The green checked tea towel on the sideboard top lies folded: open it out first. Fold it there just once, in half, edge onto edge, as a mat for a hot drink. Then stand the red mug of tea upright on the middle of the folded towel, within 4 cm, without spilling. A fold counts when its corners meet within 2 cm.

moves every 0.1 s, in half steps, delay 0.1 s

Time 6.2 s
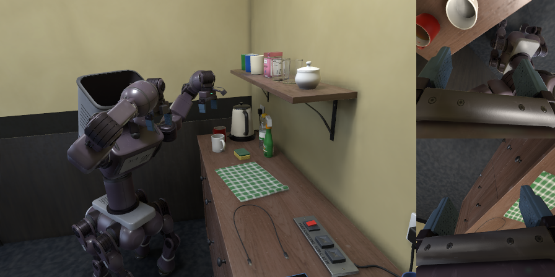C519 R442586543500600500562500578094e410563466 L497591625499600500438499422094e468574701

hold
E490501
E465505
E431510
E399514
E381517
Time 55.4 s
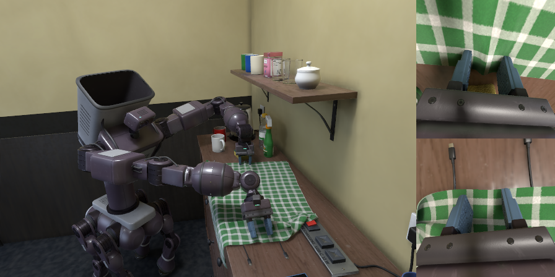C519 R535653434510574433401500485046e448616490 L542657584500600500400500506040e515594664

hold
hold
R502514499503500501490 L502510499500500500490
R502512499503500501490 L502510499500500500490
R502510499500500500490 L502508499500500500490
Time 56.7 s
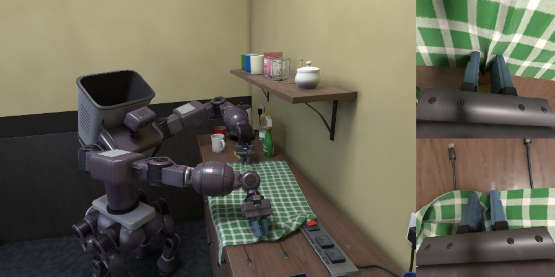C519 R535653434510574433401500485016e448616489 L542657584500600500400500506020e515594664

R502512499502500499495 L503510501500500500492
L503510501502500499495
hold
R502512499501500502500
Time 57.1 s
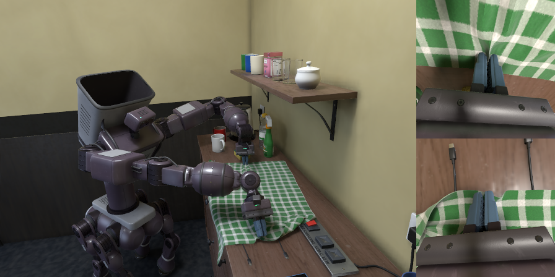C519 R535653434510574434401501485004e448616489 L542657584501600500400501506003e515593664

hold
hold
hold
hold
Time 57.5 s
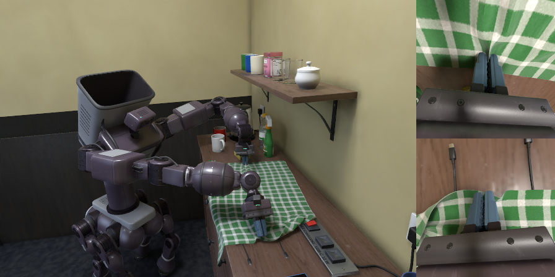C519 R535653434510574433401500486004e449616491 L542657584501600500400501506003e515593664

hold
R493482499 L488480503500496500500
R482452499503502501500 L474448505500494500500
R472416495 L462412503500494500500
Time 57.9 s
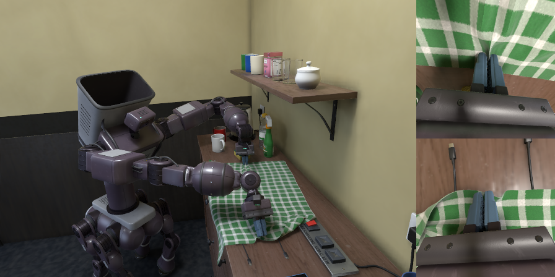C519 R535653434510574434401500486003e448615488 L542657584501600500400501506003e515593664

R468398501503502501500 L455398507500494500500
R467404499503502501500 L453402507501492502500
R466418497505502502500 L449410503501492502500
R460418493504502500500 L439410500501492502500
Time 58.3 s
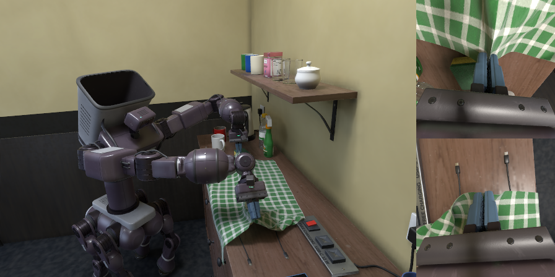C519 R529633434509575434401500487003e440603477 L533637585501600500400501501003e512590669

R455416496503502501500 L428412501500492500500
R448428496503502501500 L421422499500494500500
R447442494 L417434495501494502500
R442450492503502501500 L409442492e505488482
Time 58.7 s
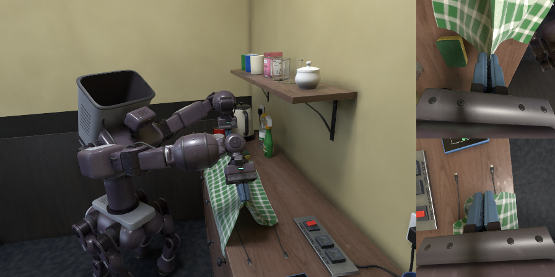C519 R522618433508576436401500488003e431593469 L521621585501600499400501496003e510587670

R438452492503502501500 L403446492501496502500
R436454493503500501500 L401452493501496502500
R438458492503500501500 L399454489500496500500
R438460492503500501500 L399456489501496502500
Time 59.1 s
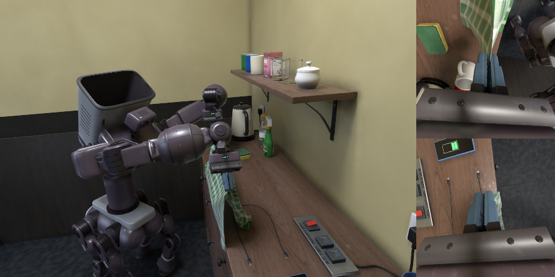C519 R508605432507577437401500489003e420586460 L500607584501600500400501492003e510584667

R440460491503500501500 L402454490501496502500
R445464493 L411460491e503470457
R456474495503500501500 L427468492501498502500
R475486498 L460484493501498502500
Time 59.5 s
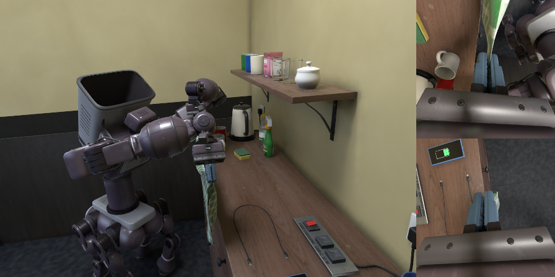C519 R495597431507578438401500488003e409582454 L480597582501600500401501489003e511577659

L488494497
hold
hold
hold
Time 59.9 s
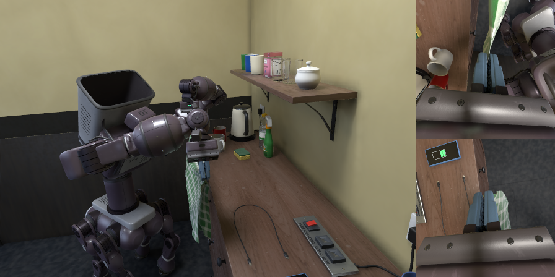C519 R492595430507579439401500488003e406581453 L475595581501600500401501489003e511575655

R500502500
hold
hold
hold
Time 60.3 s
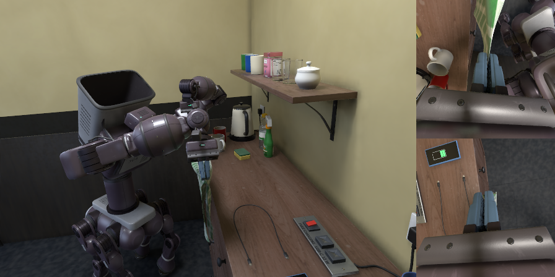C519 R492595430507579439401500488003e406581453 L475595581500600500401500489003e511575656

hold
hold
hold
hold
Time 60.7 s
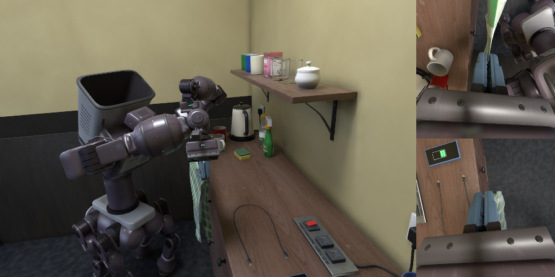C519 R492595430507579439401500488003e406581453 L475595581500600500401500489003e511575656

hold
hold
hold
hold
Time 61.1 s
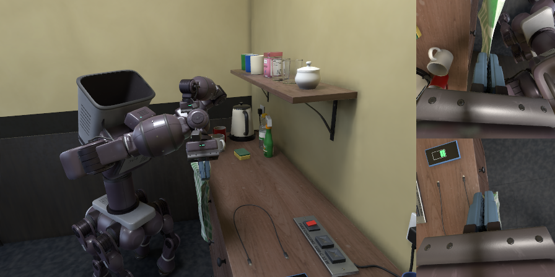C519 R492595430507579439401500488003e406581453 L475595581500600500401500489003e511575656

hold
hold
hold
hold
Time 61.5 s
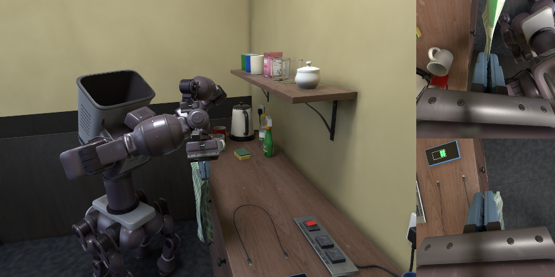C519 R492595430507579439401500488003e406581453 L475595581500600500401500489003e511575656

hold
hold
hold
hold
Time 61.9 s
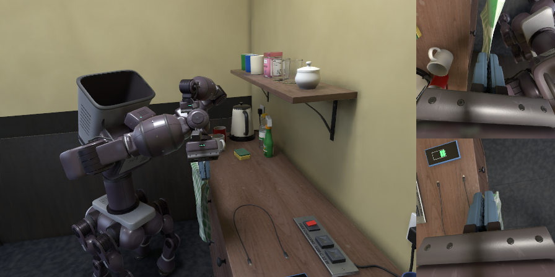C519 R492595430507579439401500488003e406581453 L475595581500600500401500489003e511575656

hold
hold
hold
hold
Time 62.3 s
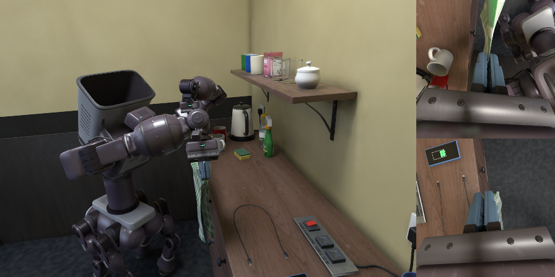C519 R492595430507579439401500488003e406581453 L475595581500600500401500489003e511575656

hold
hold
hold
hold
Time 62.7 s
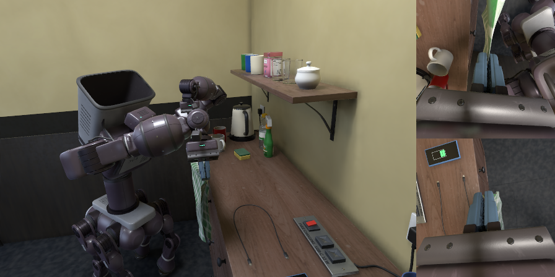C519 R492595430507579439401500488003e406581453 L475595581500600500401500489003e511575656

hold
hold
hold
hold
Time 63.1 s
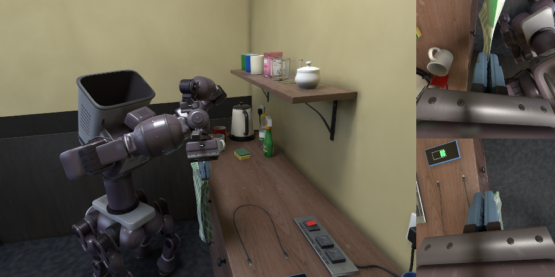C519 R492595430507579439401500488003e406581453 L475595581500600500401500489003e511575656

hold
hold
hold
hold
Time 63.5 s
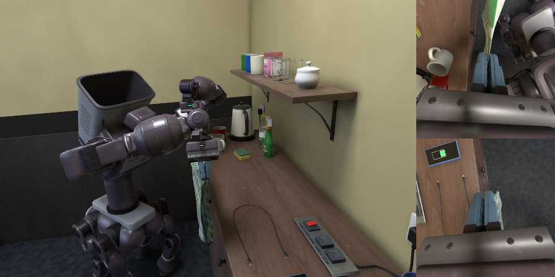C519 R492595430507579439401500488003e406581453 L475595581500600500401500489003e511575656

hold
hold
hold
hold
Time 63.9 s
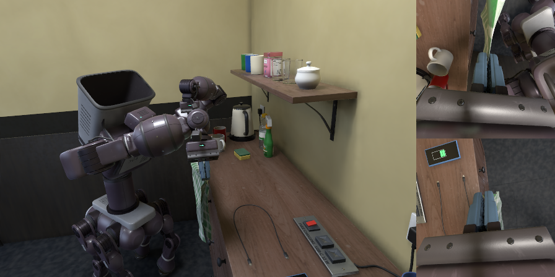C519 R492595430507579439401500488003e406581453 L475595581500600500401500489003e511575656

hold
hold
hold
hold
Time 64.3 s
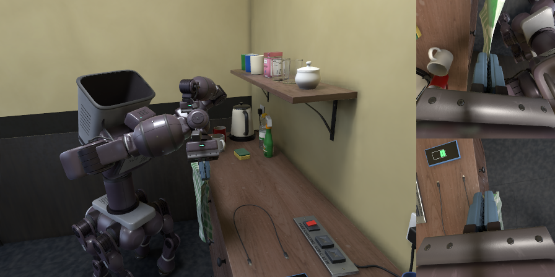C519 R492595430507579439401500488003e406581453 L475595581500600500401500489003e511575656

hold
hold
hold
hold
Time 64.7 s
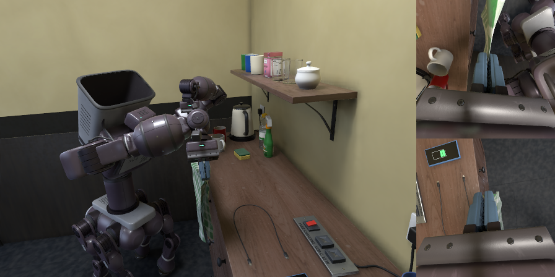C519 R492595430507579439401500488003e406581453 L475595581500600500401500489003e511575656

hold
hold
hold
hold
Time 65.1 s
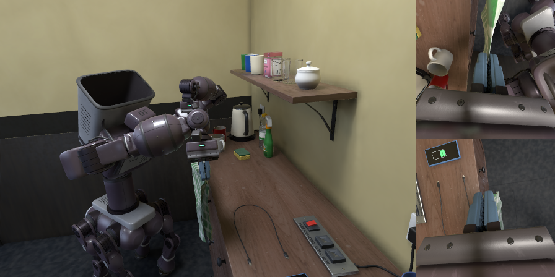C519 R492595430507579439401500488003e406581453 L475595581500600500401500489003e511575656

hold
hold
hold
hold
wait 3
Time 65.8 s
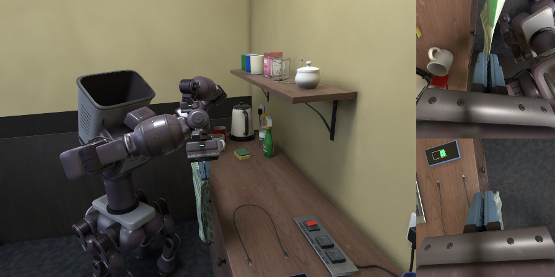C519 R492595430507579439401500488003e406581453 L475595581500600500401500489003e511575656

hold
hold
R502514495501500497500 L501516502
R505530491500500496500 L504530505
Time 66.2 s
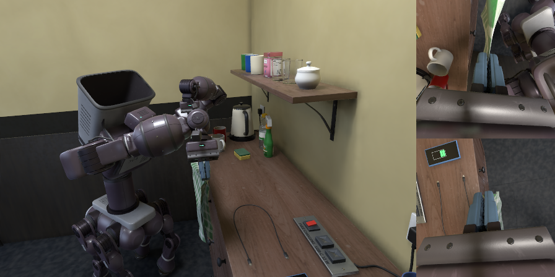C519 R492595430507579439401500488003e406581453 L475595581500600500401500489003e511575656

R508538488500500496500 L505538507
R507532491500500496500 L505534507
R504518494 L504520505
hold
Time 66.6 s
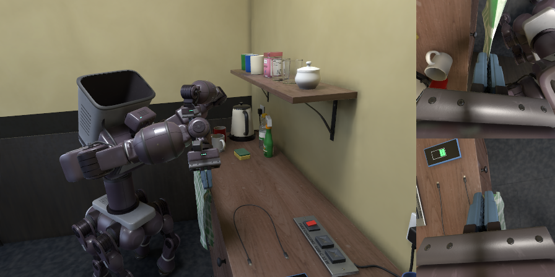C519 R493602428510579439401503488003e405585451 L476602583500600500401500489003e511577658

L500500500
hold
hold
hold
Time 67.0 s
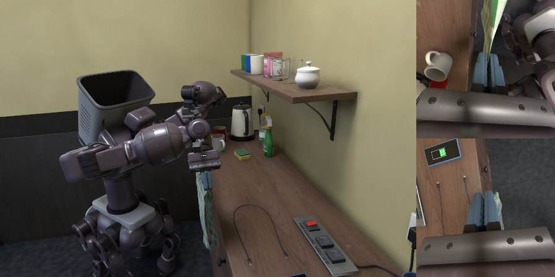C519 R494602428510579439401503488003e405585451 L476603583500600500401500489003e511578659

R521520504500500491500 L522522501
R544542507504500483500 L545546504
R565564509505500476500 L567566508
R571568508504500474500 L571572508
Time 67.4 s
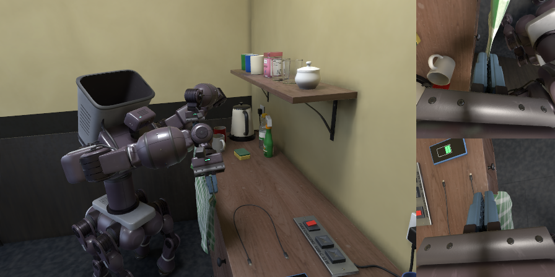C519 R499608429516579440401511489003e407588451 L482609583500600500401500489003e511580662

R569566509503500472500 L571572508
R570564511504498470500 L571574508
R572566510504498470500 L576572509
R574566509505498472500 L578570508
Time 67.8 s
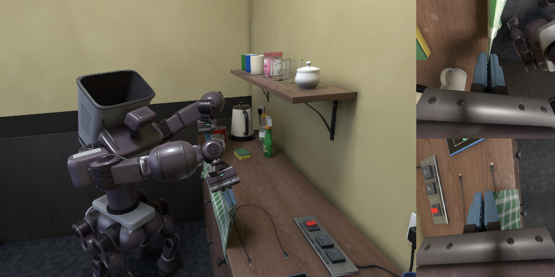C519 R514622431531576442405531489003e413596453 L497624585500600500401500489003e510586669

R576558509505500472500 L580564509
R576552510505498472500e538536523 L582562508
R576546510505498472500 L585556509
R576542510505498472500 L586552508
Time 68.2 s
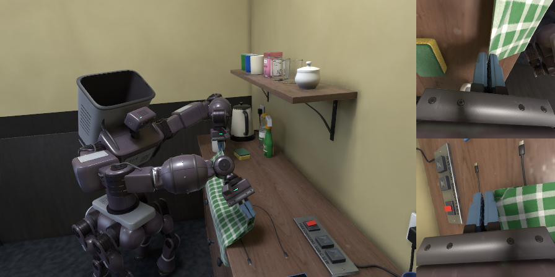C519 R529633432546570445413549490003e421605457 L513637587500600500401500489003e510590673

R579536511504498470500 L589546509
R578530510504498470500 L591544508
R578530510505498472500 L589542509
R574530509506498473500 L584540507
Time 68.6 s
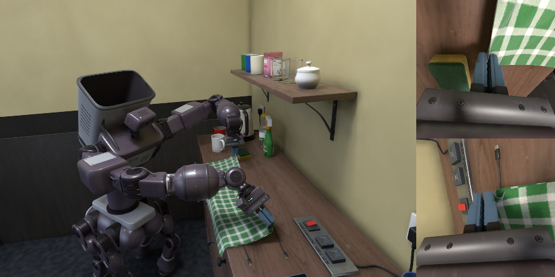C519 R545641434560561448425566492003e430613464 L531647589500600500401500489003e510592673

R558526508503498481500 L564536507
R537520506500500489500 L541530504
R519510503 L518518501
L506506499
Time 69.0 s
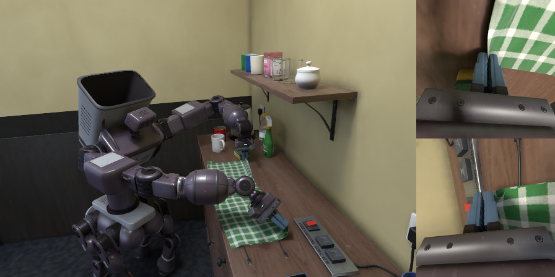C519 R556646436567555450433574492003e440619475 L543654590500600500401500489003e512592670

hold
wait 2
L500500500
R500500500
R500498500502500499537 L500498500500500500537
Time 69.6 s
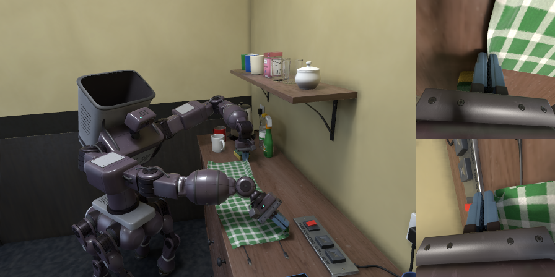C519 R556646436567555449433574492003e441619477 L543655590500600500401500489003e512592669

R503496501 L500496500
R502494499 L500494500
R500494500 L500494500
R492482501499500503500 L500482500500502500500
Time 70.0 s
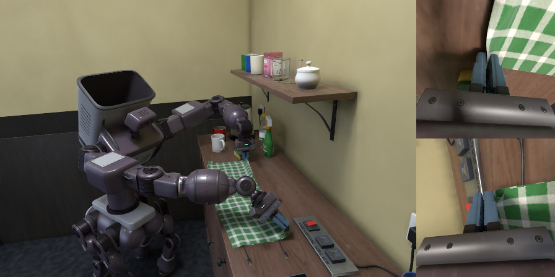C519 R557645436567555450433574493008e441619477 L543654590500600500401500489013e512592669

R479458507498500510500 L497454499500506500500
R459436507502502519521 L481430497500516500500
R430430494507504527500 L452422495500530500500
R407446473515508535516 L422436492500542500500
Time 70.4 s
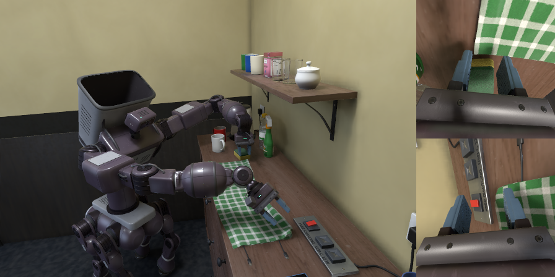C519 R551636437561561449427568494051e438614472 L541644590500600500400500496040e511591670

R394472452522514536500 L400458487500548500500
R391494445531520530514 L391482486500550500500
R388518444537530521500 L391500486500550500500
R389534446542536512509 L396512486501546502500
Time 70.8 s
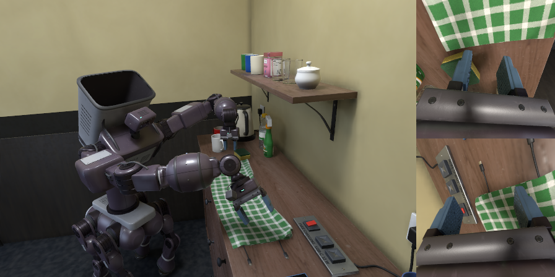C519 R532631429543578455415552508079e427607462 L524636588501600500403501525040e510590673

R393546450545542504500e431514447 L401522488501544502500
R401544453544542501506 L410526489501540502500e509500485
R418538462537536499500 L422524492500532500500e510502483
R443530475527526501500 L447518494500522500500e509502485
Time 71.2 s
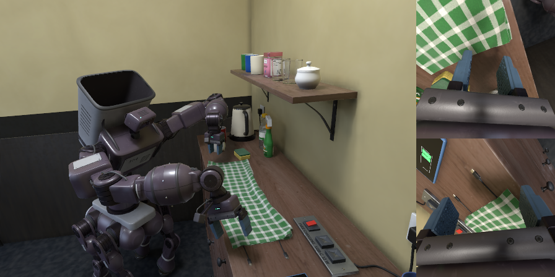C519 R508639419529592473422539549094e414609451 L501640585500600500417500556040e510589671

R476512489 L477506497e503500492
R493498499504504500500
R501500502 L501500502501500502500
hold
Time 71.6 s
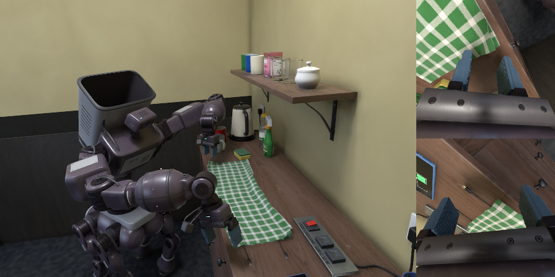C519 R503641416527594479427534559094e409612447 L496641585501600500422501562040e511590670

L500502500
R500498500
hold
R500500500
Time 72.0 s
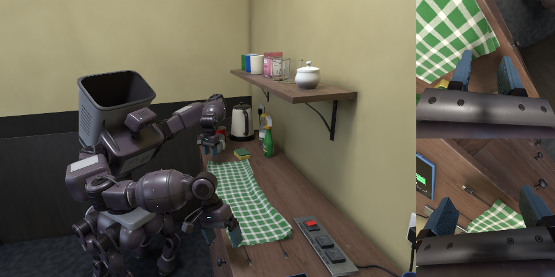C519 R503641416527594479426534559094e409612448 L497642585500600500422500562040e511590670

hold
hold
hold
hold
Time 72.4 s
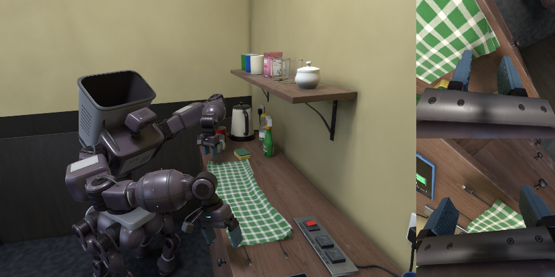C519 R503641416527594479426534559094e409612448 L497642585500600500422500562040e511590670

L507520495500500500486
L514540492500500500475
L517552493
L515548494500500500481
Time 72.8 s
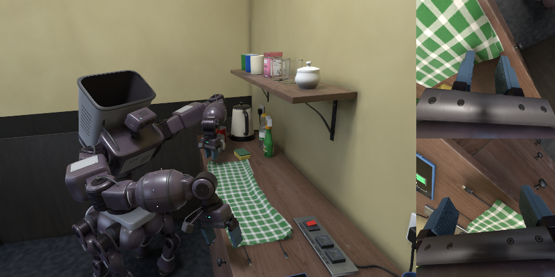C519 R503641416527594479426534559094e409612448 L498647584500600500422500562026e512590668

L507540497
L504532498
L500528500
L500526500
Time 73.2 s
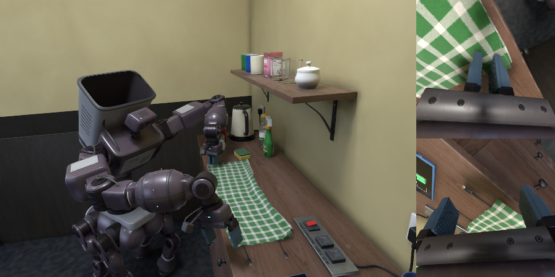C519 R503641416527594479426534559094e409612448 L500655583500600500422500562014e513591667

hold
L500506500500500500510
L497506503
L493506505500500500520
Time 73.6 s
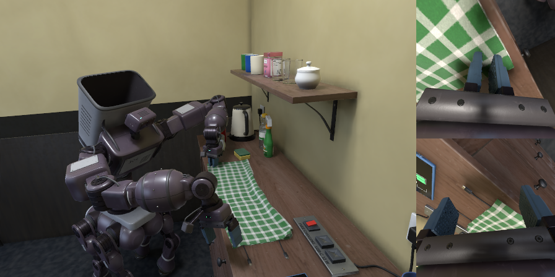C519 R503641416527594479426534559094e409612448 L500657583500600500422500562014e513591666

L491506508
L490506511500500500515
L490506511
L491506508500500500505
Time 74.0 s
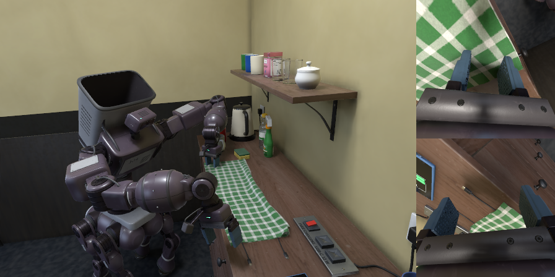C519 R503642416526594479426534559094e409612448 L498657584500600500422500562042e513591667

L492506508
L494506507
hold
L499502503
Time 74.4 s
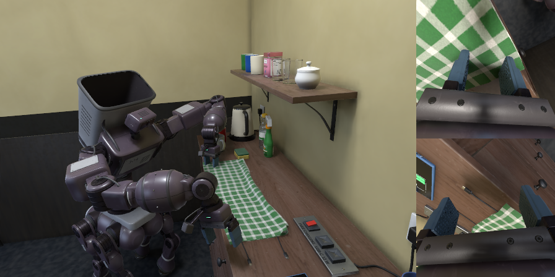C519 R503642416527594479426534559094e409612448 L497657585500600500422500562047e512592668

L499476503
L499444503
L498424501
L498430501
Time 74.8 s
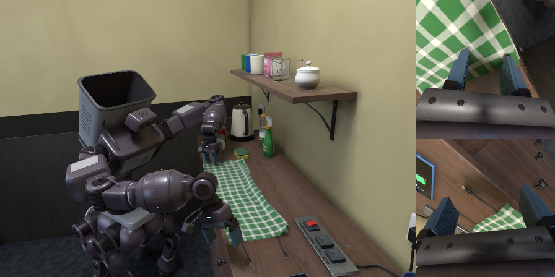C519 R504641416527594479426534559094e409612447 L497650586500600500422500562047e512591670

L500458500
hold
hold
hold
